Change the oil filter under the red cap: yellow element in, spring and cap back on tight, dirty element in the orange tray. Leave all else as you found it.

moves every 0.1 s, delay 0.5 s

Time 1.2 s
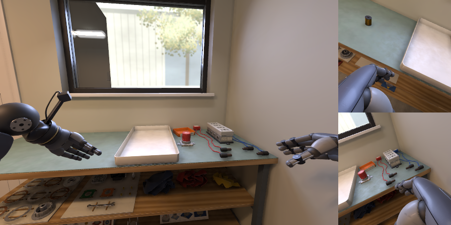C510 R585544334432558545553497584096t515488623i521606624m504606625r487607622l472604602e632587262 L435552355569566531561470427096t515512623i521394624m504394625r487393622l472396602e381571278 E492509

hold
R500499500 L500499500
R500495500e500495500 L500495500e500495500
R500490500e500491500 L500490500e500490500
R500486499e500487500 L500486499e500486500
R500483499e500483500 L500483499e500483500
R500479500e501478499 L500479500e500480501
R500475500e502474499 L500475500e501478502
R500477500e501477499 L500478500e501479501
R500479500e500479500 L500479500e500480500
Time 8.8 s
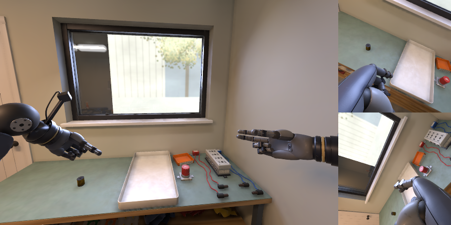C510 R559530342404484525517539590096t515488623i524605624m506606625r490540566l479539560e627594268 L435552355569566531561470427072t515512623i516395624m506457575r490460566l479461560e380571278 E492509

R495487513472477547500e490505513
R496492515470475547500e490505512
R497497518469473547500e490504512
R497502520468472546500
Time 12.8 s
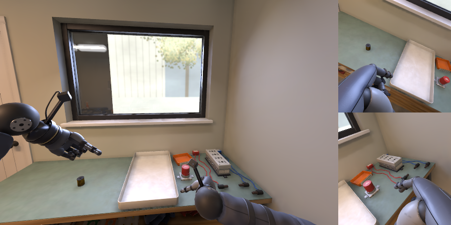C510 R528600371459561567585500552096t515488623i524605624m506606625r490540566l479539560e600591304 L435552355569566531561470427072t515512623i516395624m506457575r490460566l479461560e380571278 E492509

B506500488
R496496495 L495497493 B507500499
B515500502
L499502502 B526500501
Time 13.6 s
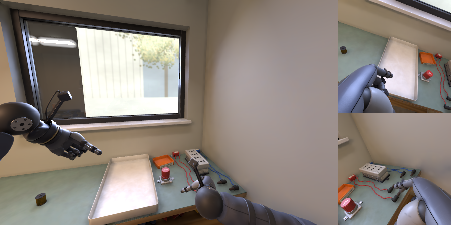C509 R528599372459561567585500553096t515488623i524605624m506606625r490540566l479539560e600591305 L434551355569566531561470427072t515512623i516395624m506457575r490460566l479461560e381571279 E492509

B562500499
B565500499
B566500499
B565500499
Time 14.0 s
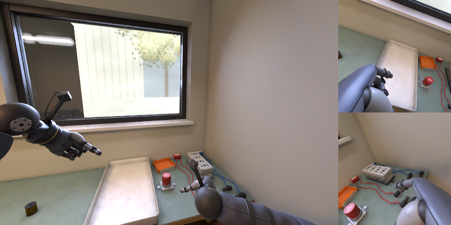C510 R528600371459561567585500552096t515488623i524605624m506606625r490540566l479539560e600591301 L435552355568566530561470427072t515512623i516395624m506457575r490460566l479461560e381571275 E492509

B564500500
B560500500
B555500500
R500500499 B549500499
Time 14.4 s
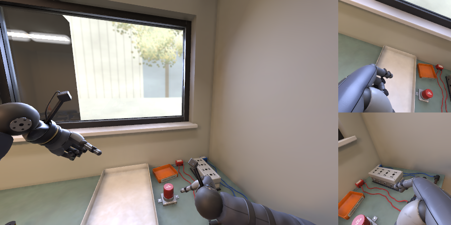C510 R528600371459562567585500552096t515488623i524605624m506606625r490540566l479539560e600591300 L435552355569566531561470427072t515512623i516395624m506457575r490460566l479461560e381571274 E492509

B542500499
B533500500
B523500500
B513500500
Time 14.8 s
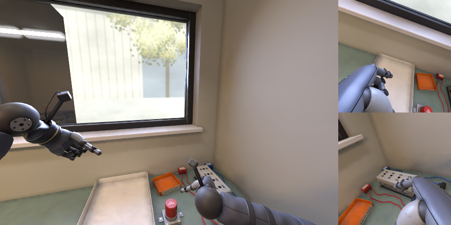C510 R528600371459562567585500552096t515488623i524605624m506606625r490540566l479539560e600591301 L435552355569566530561470427072t515512623i516395624m506457575r490460566l479461560e381571275 E492509

B505500497
B506500484
B513499466
R503501502 L503501503 B520499451
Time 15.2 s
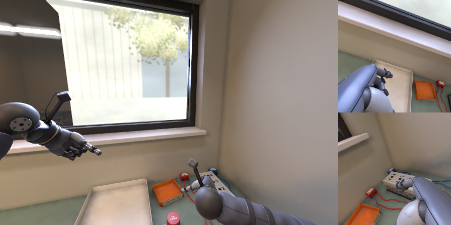C510 R528600371459562567585500552096t515488623i524605624m506606625r490540566l479539560e600591302 L435553355569566530561470427072t515512623i516395624m506457575r490460566l479461560e381571276 E492509

B523499446
B521499451
B516499463
B508500482
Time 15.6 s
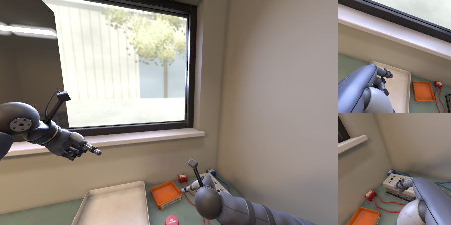C509 R528599372459561567585499552096t515488623i524605624m506606625r490540566l479539560e599591306 L435552355569566531561470427072t515512623i516395624m506457575r490460566l479461560e380571277 E492509

R498497496
R497499498 L496499497
hold
R500501501
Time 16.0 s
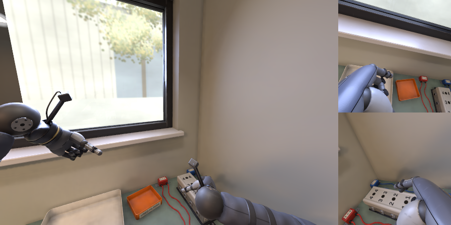C510 R528601371459562567585500552096t515488623i524605624m506606625r490540566l479539560e598591303 L435553355569566530561470427072t515512623i516395624m506457575r490460566l479461560e380571274 E492509

hold
hold
hold
hold
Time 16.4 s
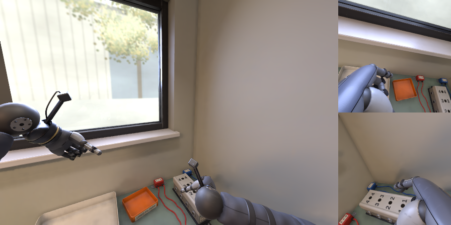C510 R528600372459561567585500553096t515488623i524605624m506606625r490540566l479539560e600591304 L435552355569566531561470427072t515512623i516395624m506457575r490460566l479461560e381571279 E492509

hold
hold
E511514
E533541
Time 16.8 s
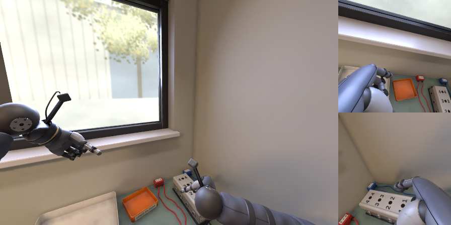C510 R528600371459561567585500552096t515488623i524605624m506606625r490540566l479539560e600591304 L435552355569566530561470427072t515512623i516395624m506457575r490460566l479461560e380571278 E492509

E560574
E583602
E594617
E591614
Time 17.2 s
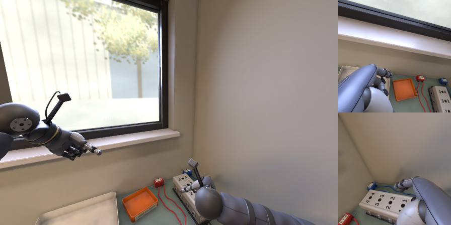C510 R528600371459562567585500552096t515488623i524605624m506606625r490540566l479539560e600591304 L435552355569566530561470427072t515512623i516395624m506457575r490460566l479461560e381571278 E493510

E575593
E548559
hold
hold
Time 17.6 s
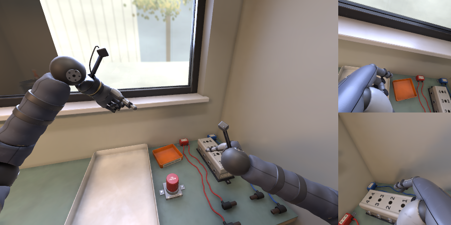C528 R564592360478561576596500529096t515488623i524605624m506606625r490540566l479539560e616583276 L470545368574566512540470413072t515512623i516395624m506457575r490460566l479461560e398563308 E508528

hold
hold
hold
hold
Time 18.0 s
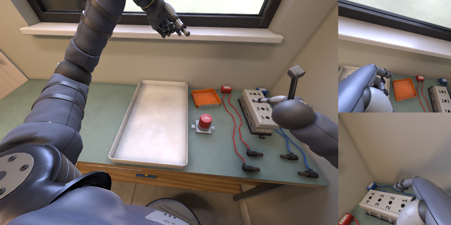C550 R601584338501561579600500498096t515488623i524605624m506606625r490540566l479539560e626575242 L514537374574566489512470405072t515512623i516395624m506457575r490460566l479461560e427555338 E525550

R488502503495503501500t500503501i500494501m500497500 L495511503502496500500t500497501i500503501
R476504506490505503500t500511501i500492501m500489500 L490522506503492501500t500489501i499511501
R468505509487506504500i500493501 L485532510504488501500t500489501
R465506510485507504500t500506500i500495500m500495500e474490545 L483537511505486501500t500488500i500513500
R465506509485507504500t500502500i500498500m500499500e480461543 L483539510506486501500t500489500i500511500
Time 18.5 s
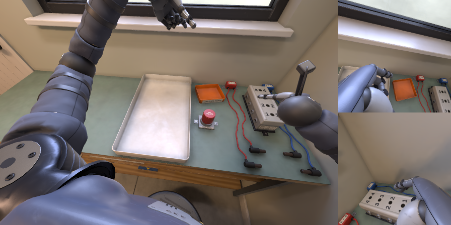C551 R603584336503561579600500497096t515488623i524605624m506606625r490540566l479539560e626575240 L516536374574566488511470405072t515512623i516395624m506457575r490460566l479461560e429555340 E526551

R468506508486507504500m500499500e482445538 L484539510506485501500t500494500i500506500
R470505507486508504500i500499500e476448535 L484540510506485501500t500496500i500503500
R468506508485507504500e470458533 L483541511506484502500t500490500i501510500m500500498r500500499l500499499
R467507509485507504500e465467530 L482543512506484502500t500498500i500502500m500500499r501500500l500499500
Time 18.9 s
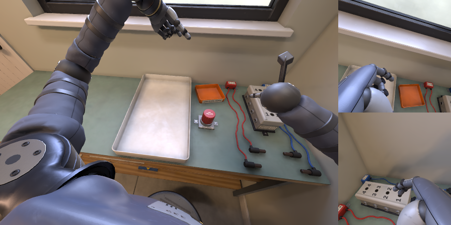C551 R593586339505573568599504489084t515498624i524597626m506597625r490540566l479539560e620575252 L512547378574567501524475406056t515502624i515405625m506457575r490460566l479461560e424560338 E526551

R466507509485507504500e461475528 L483543512506484501500t500491500i500509500m500500499r500500499l500500499
R466506508485507505500e458481526 L484542511506484501500t500502500i500496500m500500501r500500501l500500501
R467507508485508505500e456485523 L484541511506484502500i500497500
R469511509485507505500e454491521 L485539510506485502500
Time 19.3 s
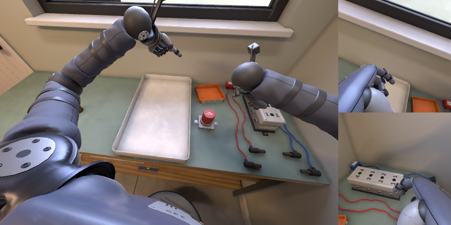C551 R578590342507586550597505476082t515499624i524595626m506596625r490540566l479539560e610557270 L504565383570567524545484412044t515494624i515414625m506457575r490460566l479461560e414567333 E526551

R471515509485507505500e454499518 L487535510505487501500
R478520507487506504500e460507514 L489530509504489501500
R486524504489505503500e468513510 L491524507503491501500
R494525502492504502500e477514506 L494515503502494501500
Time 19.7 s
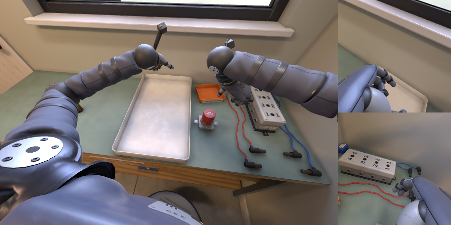C551 R564593345506596528593505464082t515499624i524595626m506596625r490540566l479539560e593544282 L496583389560565546566493425035t515488624i515419625m506457574r490460566l479461559e411574328 E526551

R499522501495503502500
R501513500
L501499500
R500500499500500500500
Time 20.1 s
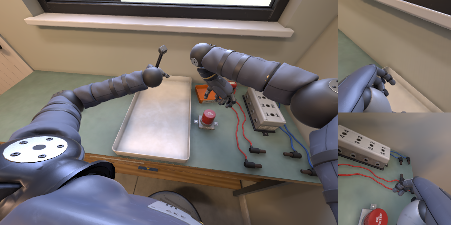C551 R552601348502600507589501454082t515499624i524595626m506596625r490540566l479539560e574544290 L490598394549562561578499438039t515490624i515416625m506457574r490460567l478461560e412581326 E526551

R500500500
hold
R500501500t500502500i500498500m500498500
R500507500t500505500i500495500m500495500
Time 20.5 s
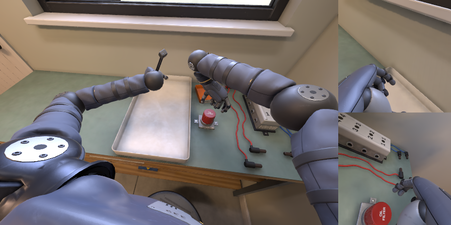C551 R551608348500600500587500451082t515499625i524595626m506596625r490540566l479539560e567549292 L489600395546562563581500441039t515490624i515416625m506457574r490460567l478461560e412583326 E526551

R500514500
R500520500i500499500m500498500
R500524500t500511500i500495500m500495499r500500498l500501498e498519500
R499524499t500502500i500499500m500499500r500500499l500501500e498521499
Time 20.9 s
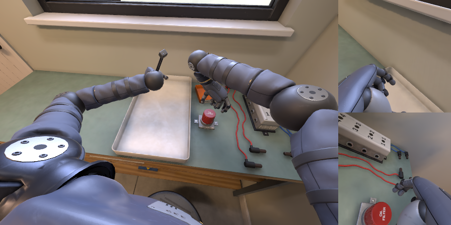C551 R551608348500600500587500451081t515499624i524595625m506595625r490540566l479539560e567549292 L489600395546562563581500441039t515490624i515416625m506457574r490460567l478461560e412583326 E526551

R500522499t500499500
R500518500i500502500r500500501l500500501
R500514500
R500508500
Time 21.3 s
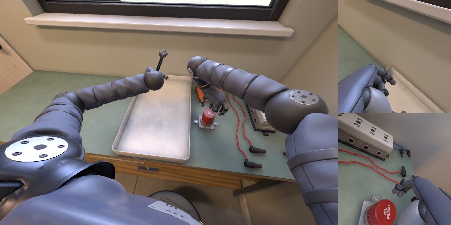C551 R551615348500600500587500451072t515504625i524590626m506591625r490540566l479539560e566552292 L489600395546562563581500441039t515490624i515416625m506457574r490460567l478461560e412583326 E526551

hold
hold
Rt500502500i500498500m500498500
Rt500504500i500496500m500495500
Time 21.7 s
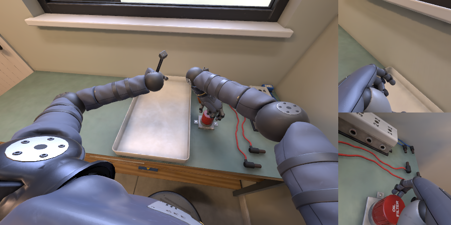C551 R551625348500600500587500451070t515505625i524589626m506590625r490540566l479539560e565561292 L489601395546562563581500441039t515490624i515416625m506457574r490460567l478461560e412583326 E526551

Ri500496500
Rt500504500i500496500m500495500
Rt500504500i500495500m500495500
Ri500495500m500495500
Rt500504500i500495500m500495500
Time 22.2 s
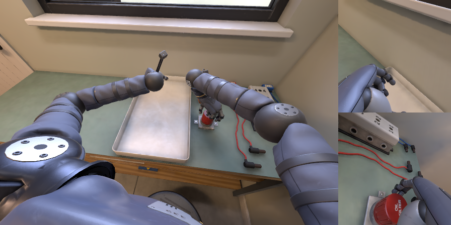C551 R551627348500600500587500451069t515505625i524589626m506589625r490540566l478539560e564562292 L489601395546562563581500441039t515490624i515416625m506457574r490460567l478461560e412583326 E526551

Rt500504500i500495500m501500500
Rt500504500i500500499
Rt500503500i500498500m500497500
Rt501515498i499492499m499490498r500500498l501500498
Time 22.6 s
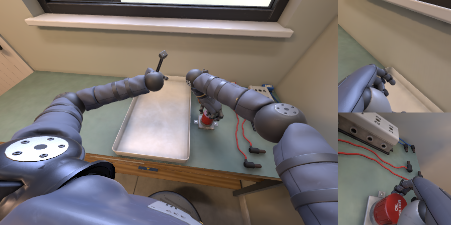C551 R551627348500600500587500451058t515510625i524583626m506583625r490540566l478539560e564562292 L489601395546562563581500441039t515490624i515416625m506457574r490460567l478461560e412583326 E526551

Rt502527494i499485498m499484496r500500497
Rt502532492i498483497m500482495l501500497
Rt502533492i498481497m500481495r500500497
Rr500500497l501500497
hold
Rr500500497l500500498
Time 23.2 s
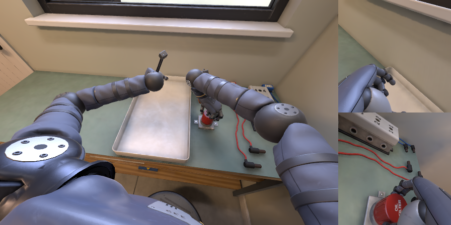C551 R551627348500600500587500451051t516514624i524580625m506581625r490540564l479539558e564562292 L489601395546562563581500441039t515490624i515416625m506457574r490460567l478461560e412583326 E526551

Ri499482497l500500498
R499499500500496499500
R499499500500491499500r500501498l500501498
R500499500500485500500e514503498
R500498501500479500500
R500498501500472500500t496533491r500501498l500501499e523501495
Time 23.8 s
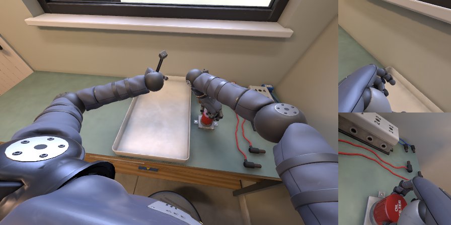C551 R551627348500600500587500451050t516515625i524579625m506580625r490540561l479539555e564562292 L489601395546562563581500441039t515490624i515416625m506457574r490460567l478461560e412583326 E526551

R500498501500466500500e528501492
R500497501500459500500t494533491r500501499l500501499e533500490
R500497501500453500500
R501497500500450500500r499502499
